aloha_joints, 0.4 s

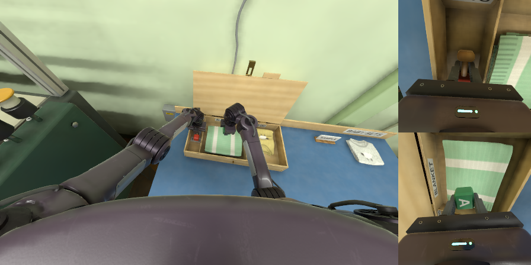R joints 14 0 -6 88 -28 -89 -56, 552 -156 143, 21 0 -98, -98 0 -21, 39. L joints 51 -14 -28 10 -20 -54 -144, 608 10 25, 10 -2 -99, -18 -98 0, 22. Torso joints 888. Base. Head 0 57. Camera 126 -1 785, 54 0 -84, 0 -100 0
[0.895, -0.246, -0.489, 0.182, -0.350, -0.944, -2.521, 0.20, 0.237, 0.007, -0.099, 1.531, -0.488, -1.547, -0.981, 0.36, 0.888, 0.000, 0.000, 0.000, -0.001, 1.000]

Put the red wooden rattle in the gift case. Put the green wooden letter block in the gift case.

[0.926, -0.229, -0.623, 0.183, -0.514, -0.892, -2.309, 0.25, 0.238, 0.006, -0.098, 1.532, -0.488, -1.549, -0.981, 0.30, 0.887, 0.000, 0.000, 0.000, 0.000, 1.000]
